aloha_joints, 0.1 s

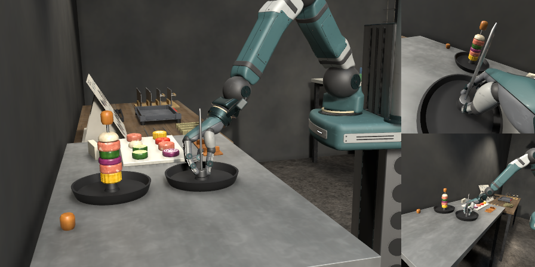R joints -36 31 112 -7 38, 527 374 878, -5 42 -91, 99 11 0, 7, tips 5 31 125, 25 60 126, 7 44 70. Torso joints 569. Base. Camera 536 1433 1200, -1 -98 -21, -100 2 -3
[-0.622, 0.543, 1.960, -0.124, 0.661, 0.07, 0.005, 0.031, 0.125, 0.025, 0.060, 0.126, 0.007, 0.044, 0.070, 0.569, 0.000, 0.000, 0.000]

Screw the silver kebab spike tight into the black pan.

[-0.623, 0.544, 1.961, -0.125, 0.663, 0.00, 0.016, 0.041, 0.122, 0.019, 0.052, 0.122, 0.007, 0.044, 0.070, 0.569, 0.000, 0.000, 0.000]
